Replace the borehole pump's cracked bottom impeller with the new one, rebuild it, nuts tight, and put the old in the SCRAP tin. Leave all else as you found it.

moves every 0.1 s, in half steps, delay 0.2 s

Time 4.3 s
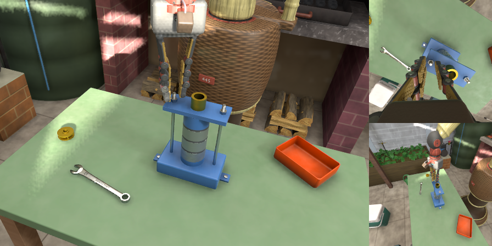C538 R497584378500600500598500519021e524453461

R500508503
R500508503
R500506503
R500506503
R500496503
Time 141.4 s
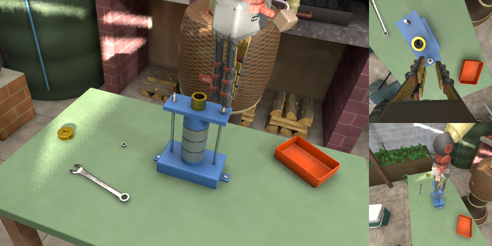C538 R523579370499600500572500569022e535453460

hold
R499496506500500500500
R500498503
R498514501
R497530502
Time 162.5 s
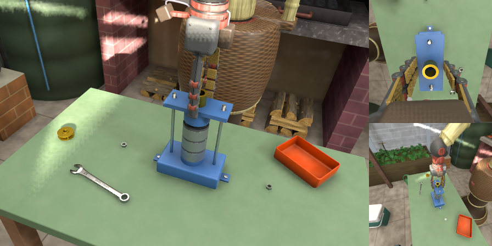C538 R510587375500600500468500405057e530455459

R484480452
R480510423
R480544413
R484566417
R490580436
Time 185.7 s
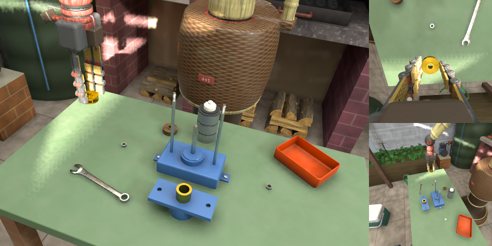C538 R447602402499600499466499406040e497464464

R604460503
R606464499
R607466493
R607470486
R605474480
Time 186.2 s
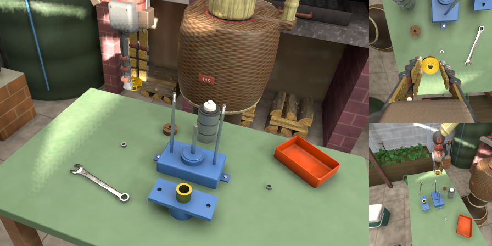C538 R475591403499600500466499406040e514453471

R602480470
R598484458
R588492440
R571500425
R547516416
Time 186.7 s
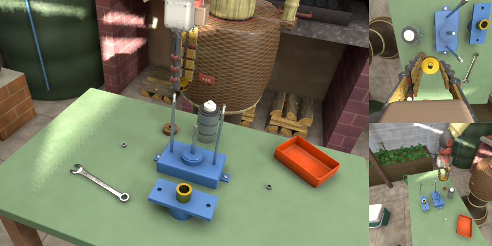C538 R502586394499600500466500406040e527449472

R524528418
R506538441
R497538470
R497528492
R498512501498500501500
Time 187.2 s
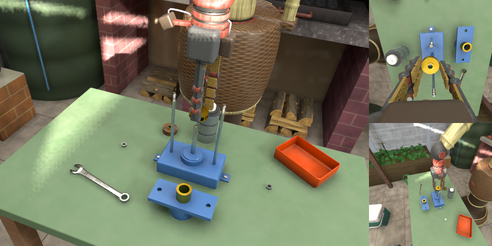C538 R511593375500600501466501406040e529457457

R500504503
hold
R498498501
hold
hold
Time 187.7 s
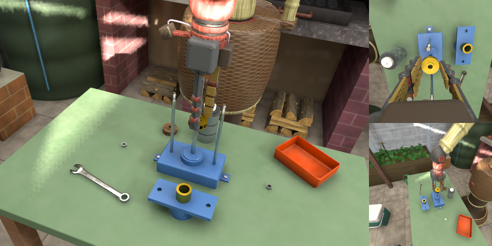C538 R511597374500600500466500406040e529460454

hold
R498496504
R496496505
hold
hold
hold
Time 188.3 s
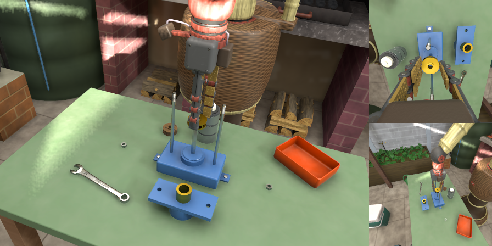C538 R511597375500600500466500406040e529459454

hold
R497496502
R497500502500502500500
R497504502
R500506503
R500506503
R500506503
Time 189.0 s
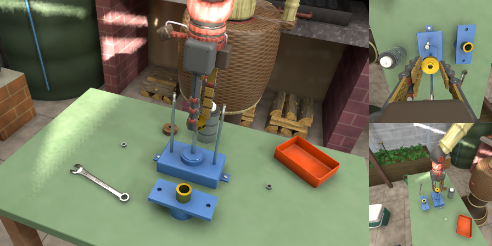C538 R510598375500600500465500406040e528460454

R500506503
R500506503
R500508503
R500508503
R500508503
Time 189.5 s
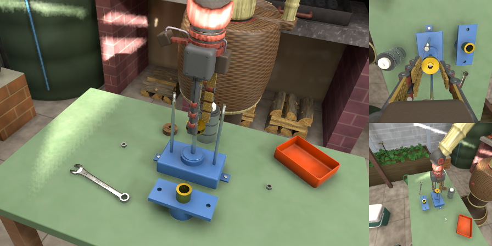C538 R510600375500600500465500406040e528461453

R500506503
R498506504
R498506504
R500506503
R500506503
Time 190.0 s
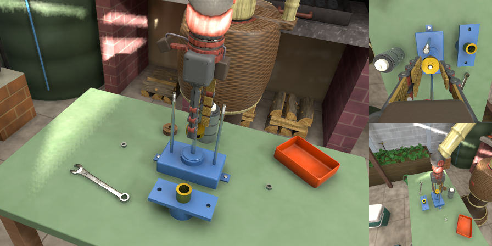C538 R510603375500600500465500406040e528463451

R500506503
R500506503
R500506503
R500506503
R500508503
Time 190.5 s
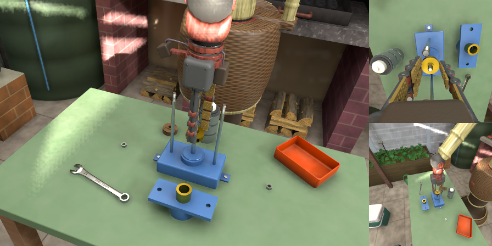C538 R510606375500600500465500406040e528464450

R500508503
R500508503
R498506501
R498506501
R498506504
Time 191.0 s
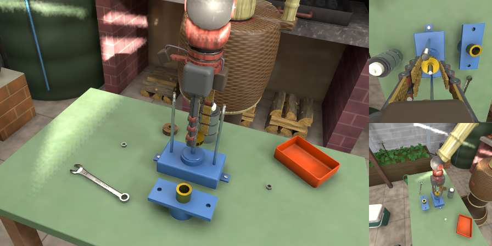C538 R510609375500600500465500406040e527466449

R500506503
R500506503
R500506503
R500508503
R500508503
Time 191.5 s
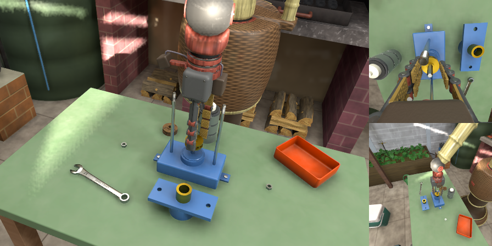C538 R510612375500600500465500406040e527467447

R500506503
R500506503
R498506501
R498506501
R500506503
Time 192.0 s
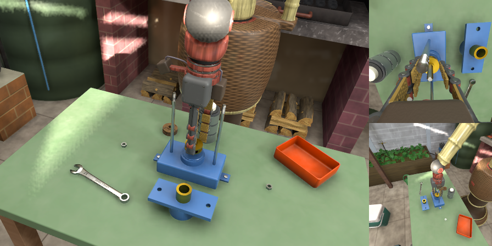C538 R510615375500600500465500406040e527469446

R500506503
R500506503
R498506504
R500508503
R500508503
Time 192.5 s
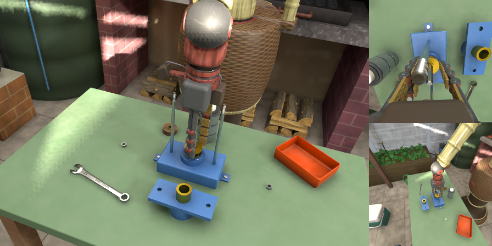C538 R510618375500600500465500406040e526470445

R500496503
hold
hold
hold
hold
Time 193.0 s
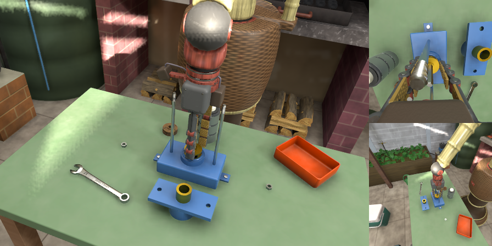C538 R510618375500600500465500406040e526471444

hold
R500496503500500500514
hold
hold
hold
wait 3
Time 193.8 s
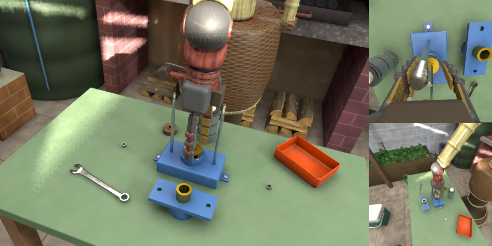C538 R510618375500600500465500406054e526471444

hold
R498476504
R498452504
R500422503
R500408503499500498519
R500412503
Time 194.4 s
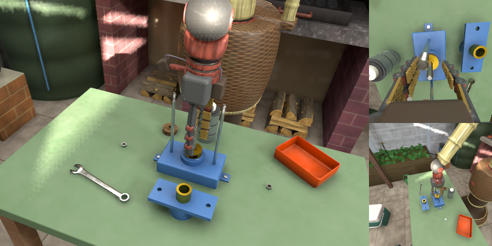C538 R510612375500600500465500406054e527468447

R502432509
R509454528
R516470553
R525482581500498500500
R530492597
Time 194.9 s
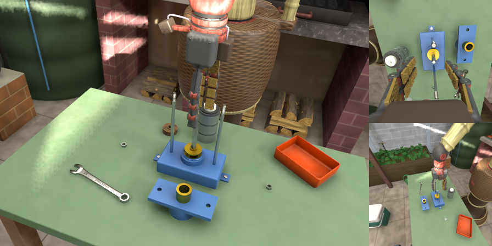C538 R511594378500600500465500406071e529458457

R530506602
R528518591503498500500
R520528567
R514532542502498499500
R505524521
